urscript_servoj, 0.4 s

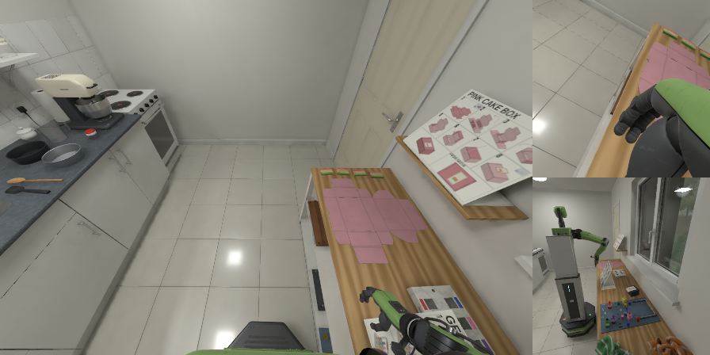R joints -60 65 122 -25 70, 222 -325 943, -8 13 -99, 100 0 -8, 52, tips 15 14 124, 23 80 125, 6 80 125, -10 40 67. Torso joints 893. Base. Head 1 46. Camera 131 1 1649, 69 2 -72, 2 -100 0
servoj([-1.0529, 1.1418, 2.1219, -0.4316, 1.2169])
rq_move(118)
set_thumb([0.015, 0.014, 0.124])
set_index([0.023, 0.080, 0.125])
set_middle([0.006, 0.080, 0.125])
set_ring([-0.010, 0.040, 0.067])
set_torso([0.893])
set_base([0.000, 0.000, 0.0000])
set_head([0.0226, 0.8034])

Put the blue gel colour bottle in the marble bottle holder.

servoj([-1.0540, 1.1411, 2.1221, -0.4312, 1.2160])
rq_move(117)
set_thumb([0.015, 0.013, 0.124])
set_index([0.023, 0.081, 0.125])
set_ring([-0.010, 0.040, 0.066])
set_base([-0.128, 0.000, -0.0001])
